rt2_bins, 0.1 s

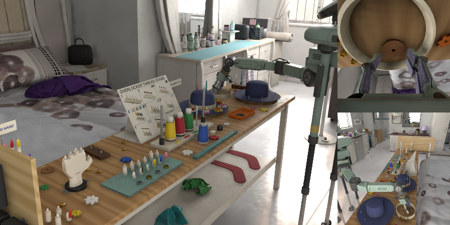R 983 56 34, 37 14 -92, -24 97 5, 66. Base. Camera -1016 1936 786, 77 -56 -32, -59 -81 0

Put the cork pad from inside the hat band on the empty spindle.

0 128 128 126 128 128 128 115 128 128 128
